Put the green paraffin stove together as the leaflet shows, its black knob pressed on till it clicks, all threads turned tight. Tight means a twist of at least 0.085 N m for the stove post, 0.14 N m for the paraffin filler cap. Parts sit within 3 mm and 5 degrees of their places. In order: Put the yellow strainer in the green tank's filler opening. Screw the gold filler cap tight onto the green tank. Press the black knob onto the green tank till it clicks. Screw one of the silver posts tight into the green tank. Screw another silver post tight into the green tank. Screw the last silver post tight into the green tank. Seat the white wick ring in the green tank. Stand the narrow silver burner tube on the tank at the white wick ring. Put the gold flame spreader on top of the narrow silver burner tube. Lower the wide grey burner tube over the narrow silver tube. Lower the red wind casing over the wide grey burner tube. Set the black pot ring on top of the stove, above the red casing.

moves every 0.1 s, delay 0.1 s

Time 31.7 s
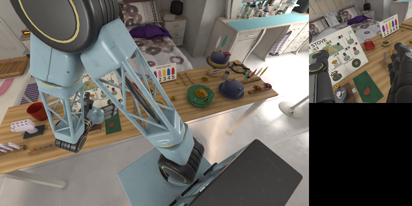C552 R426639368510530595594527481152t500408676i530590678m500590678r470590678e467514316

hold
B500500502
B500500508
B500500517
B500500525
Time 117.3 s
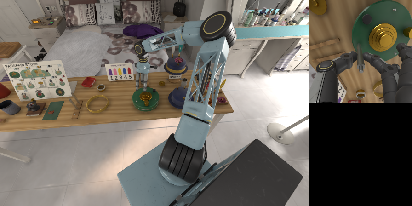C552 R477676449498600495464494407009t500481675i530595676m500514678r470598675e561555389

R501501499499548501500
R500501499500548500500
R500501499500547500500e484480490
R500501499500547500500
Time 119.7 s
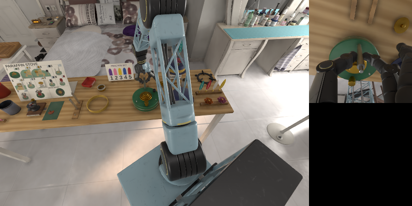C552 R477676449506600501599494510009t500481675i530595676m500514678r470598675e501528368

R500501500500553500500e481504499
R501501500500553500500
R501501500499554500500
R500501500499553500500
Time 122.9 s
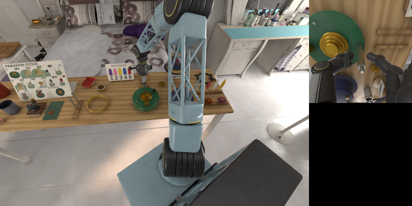C552 R477676449499600506475494597031t500471675i530625657m500526678r470625657e526529373

R500500500500453500500
R499500500499453500500e532513511
R500500500499453500500
R501501500500452501500
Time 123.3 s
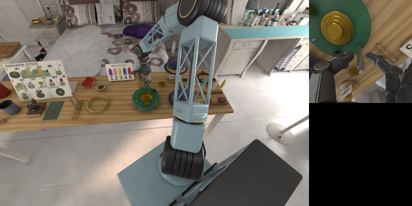C552 R477676449496600504419494558031t500471675i530625657m500526678r470625657e538534377

R500501499500452501500
R501500500500453500500e529520511
R501500501500453500500
R501500501500453500500
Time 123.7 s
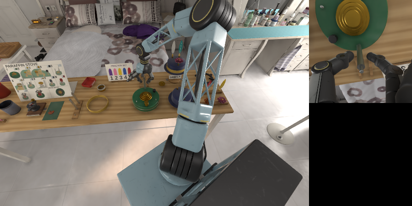C552 R477676449494600500400494493031t500471675i530625657m500526678r470625657e550541381

R500500500500452500500
R499500499500452500500e520522511
R500500500500453500500
R501500501500453500500
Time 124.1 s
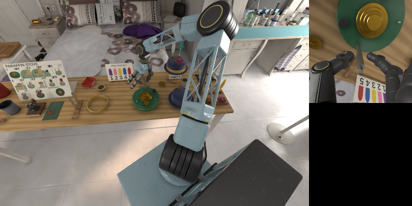C552 R477676449495600496428494431031t500471675i530625657m500526678r470625657e558550386

R500501500500452500500e513522510
R499501500500452500500
R500500501500453500500
R499499501501453500500e508518509
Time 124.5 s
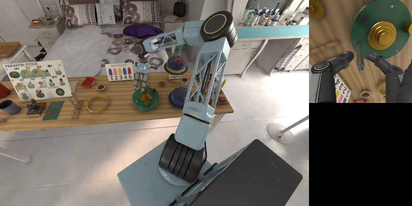C552 R477675449499600494489494401031t500471675i530625657m500526678r470625657e563558390

R499500500501453500500
R500501500500452500500
R500501500500452499500e506517506
R499500500500461500500
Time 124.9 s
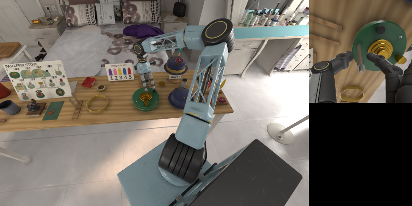C552 R477676449503600495555494417031t500471675i530625657m500526678r470625657e566566393

R500500500500480500500
hold
hold
hold
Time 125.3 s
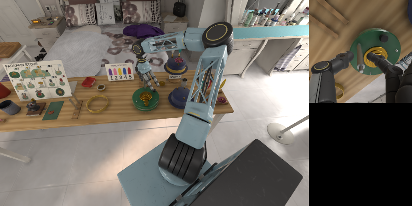C552 R477676449504600495569494428031t500471675i530625657m500526678r470625657e567567393

R500499499t500502500m500497500
R499499499t500504500m500495500
R499499499m500495500
Rt500504501m500495500
Rt500504501m500495500
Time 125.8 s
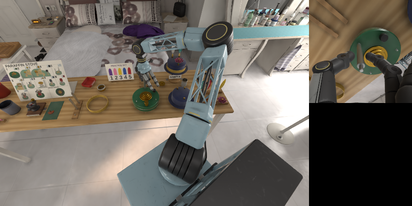C552 R477675449504600495569494428024t500475675i530625657m500521678r470625657e567567393

Rt500504500m500495500
Rt500505500m500495500
Rt500506500m500495500
Rm500495500
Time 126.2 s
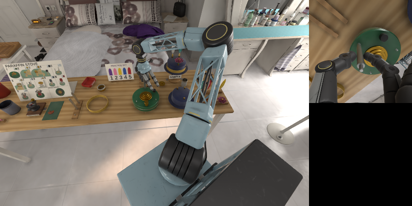C552 R477675449504600495569494428013t500480676i530625657m500516679r470625657e567567393

R500500500500501500500t500504498i500499501m500493497r500499501
R500500500500509500500t500511495i500495504m500482491r500496503
R500500500500520500500t500518491i500493506m500471484r500493506
R500500500500532500500t500520491i500493506m500470484r500493506e496490497
R500499500500541500500t500520491i500492506m500469484r500492506
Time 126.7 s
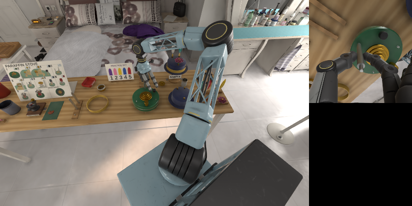C552 R477676449503600494554494416010t500481675i530620661m500514678r470620661e565565393

R500499500500546500500i500492506r500492506e494485494
R500499499500547500500i500492506r500492506
R500499499500547500500i500492505r500492505e493483492
R500499499500547500500i500492505r500492505
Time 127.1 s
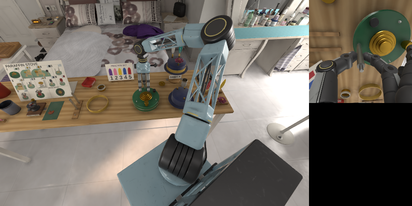C552 R477676449499600494491494401009t500481675i530611668m500514677r470611668e562558390

R500499499500548500500
R501500499499548500500i500494503r500493504e488480491
R501500499499548500500
R500500499500548500500i500495502r500495503e486480490
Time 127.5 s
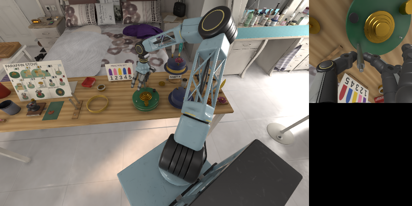C552 R477676449496600496429494430009t500481675i530603673m500514677r470603673e557550386

R500500499500548500500i500495502r500496502
R500500499500548500500i500495502
R500500499500549500500
R500500498500549500500e476480489
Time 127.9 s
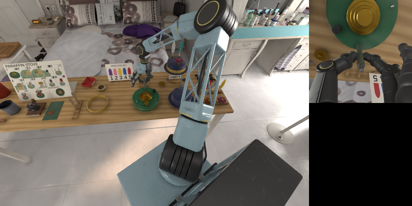C552 R476676449494600500401494492009t500481675i530597675m500514677r470598675e548541381

R500500498500548500500i500498501r500498500
R500500499499548500500
R500500498499548500500
R499500498500548500500r500499501e471486490
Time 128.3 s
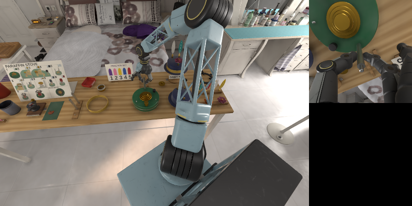C552 R477676449495600503419494558009t500481675i530595676m500514677r470596676e538534377

R499500498500548500500
R499500498500549500500
R499500499500549500500
R499500499500548499500e471494494
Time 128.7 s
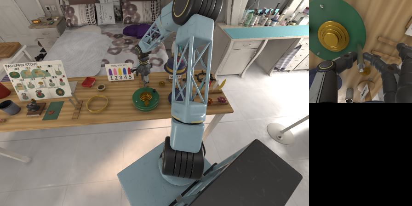C552 R477676449498600506476494597009t500481675i530595676m500514678r470595676e525529373

R499500499499548499500
R499501499499548500500
R499501499500549500500
R499501499500550500500
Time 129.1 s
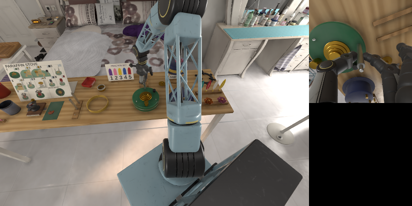C552 R477676449502600505544494589009t500481675i530595676m500514678r470595677e514527371

R499501500500550500500e474501496
R499501500500550499500
R499501500500551499500
R499501500500552500500e479503499
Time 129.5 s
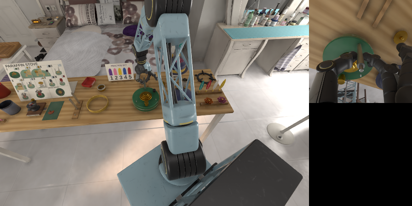C552 R477676449506600502593494537009t500481675i530595676m500514678r470595677e503527369

R500501500500552500500
R500501501500552500500
R500501500499553500500
R501501501500554500500e483505499
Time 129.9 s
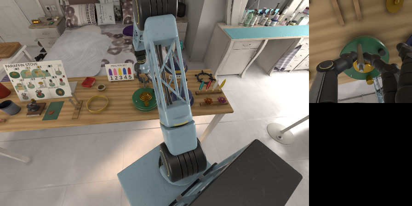C552 R477676449506600498593494463009t500482675i530595676m500514678r470595677e495529368

R501501501500554500500
R501501501500539500500
R501501501500517500500
hold
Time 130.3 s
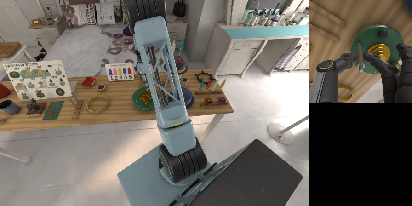C552 R477676449503600495552494415009t500481675i530595676m500514678r470595677e490530367

R501501500
Rt500518492m500472486
Rt500508497m500487495
R501500500t500499500m500500501
R501500500500500500500m500501500
R501500500
R500500500t500500499m500500499
R500499500500498500500t500499500m500501500
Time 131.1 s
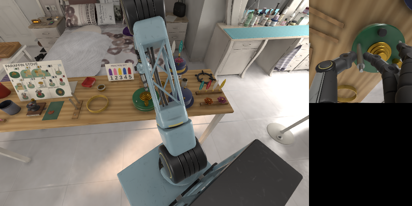C552 R477676449503600495551494414014t500479676i530595676m500516678r470595677e490530367

R500499500500484500500t500494500i500506497m500506500r500505497
R500499500500463500500t500490500i500516491m500511500r500517491
R500500500500449500500t500492500i500517491m500509500r500521488e518496503
R500500500500446500500t500497500i500516490m500505500r500520487
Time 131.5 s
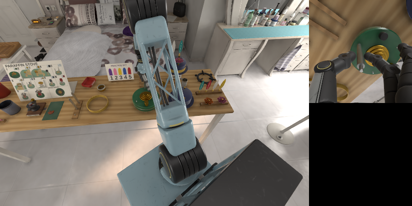C552 R477675449504600496577494437027t500473676i530604672m500523678r470606672e494529367

R500500500500446500500i500514490m500501500r500513490
R499500499500447500500i500512490r500509492
R499500499500448500500i500509493e523496502
R501500499500448500500r500504496
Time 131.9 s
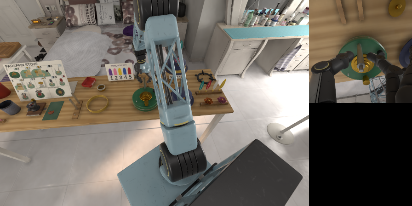C552 R477676449506600500599494509031t500472676i530620660m500526678r470621660e502528369

R501500500500448500500i500503498r500503497
R500500500500449501500r500503497
R499500499500450501500
R501499500500451500500r500503497e528500504
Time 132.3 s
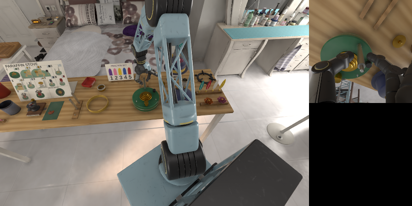C552 R477676449504600504566494575031t500472676i530625657m500526678r470619662e512527370

R500499500500452500500r500503497
R500500500500453500500r500503497
R500501499500453501500r500503497
R500500499500452501500e532507507
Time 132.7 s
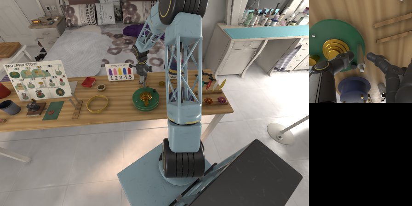C552 R476676449501600506502494600031t500472676i530625657m500526678r470617664e523528372

R501500500500452500500
R501500501500453500500
R500500500500453500500e531513510
R500500500500453500500
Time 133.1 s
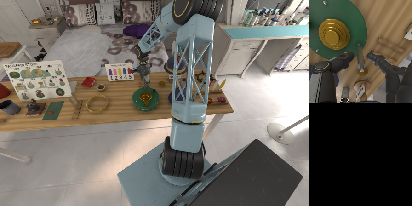C552 R477676449497600505438494578031t500472676i530625657m500526678r470616665e535532376

R501500500500453500500
R500500500499452500500r500506495
R500500500499452500500
R500500501500453501500e528521512
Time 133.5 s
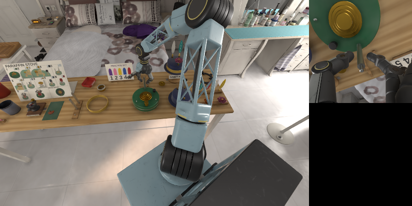C552 R477675449495600501402494520031t500472676i530625657m500526678r470617664e547539380

R500501501500453501500r500505496
R500501500500452500500r500505496
R500501500500452500500r500505496e519522511
R499500500500453500500r500504496
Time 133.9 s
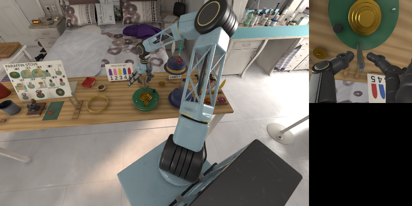C552 R477676449495600497412494453031t500472676i530625657m500526678r470621660e556548385

R500500500500453500500e516522510
R499500500500452500500
R499500500500452500500
R500500500501453500500e510519509
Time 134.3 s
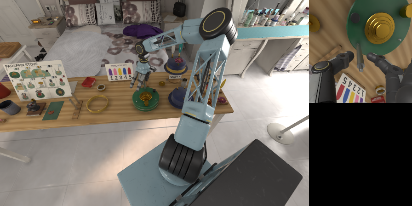C552 R477676449497600494462493408031t500472676i530625657m500526678r470624657e562557389

R500500500501453500500
R500500500500453500500
R499500500500452500500e507518507
R499500500500452500500
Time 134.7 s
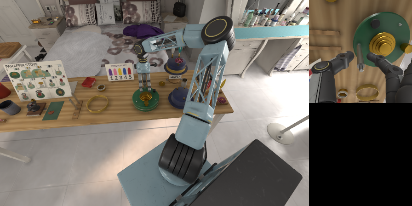C552 R477676449501600494530494405031t500472676i530625657m500526678r470624657e565564392

R500500499500460500500
R500500500501478500500
hold
R500500500500500500500
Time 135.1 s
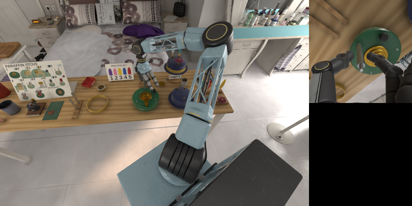C552 R477676449504600496569494428031t500472676i530625657m500526678r470624657e567567393

hold
hold
Rt500502500m500497500
Rt500504500m500495500
Rm500495500
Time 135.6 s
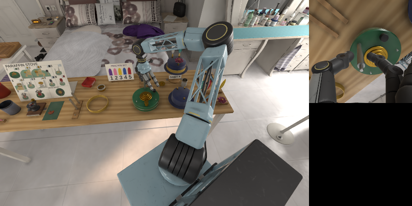C552 R477676449504600495569494428029t500473676i530625657m500525678r470624657e567567393

Rt500504500m500495500
Rt500504500m500495500
Rt500504500m500495500
Rt500504500m500495500
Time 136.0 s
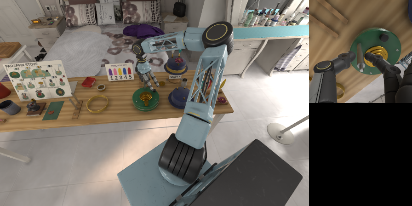C552 R477676449504600495569494428018t500477675i530625657m500519678r470624657e567567393

Rt500504500m500495500
Rt500504501m500499500
Rt500501499m500496498
Rt500509496i500497503m500484493r500495504
Rt500516492i500493506m500472486r500493506
Rt500519491i500493506m500469484r500492506
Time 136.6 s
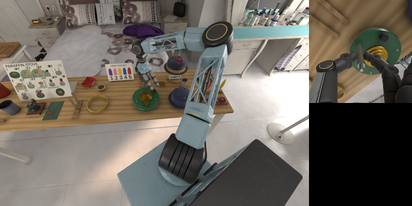C552 R477676449504600495569494428012t500480675i530624657m500516678r470624657e567567393

Rt500519492i500492506r500492506
Ri500492506r500492506
Ri500492506r500492505
Ri500492505r500492505
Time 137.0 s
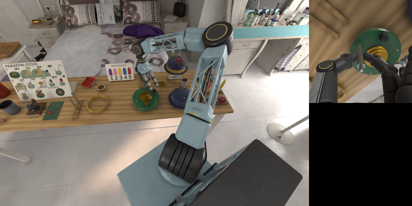C552 R477676449504600495569494428009t500482675i530614666m500514677r470613666e567567393

Ri500492505r500492505
Ri500492505r500492505
Ri500492505r500492504
R500500500500503500500r500492504e501501500
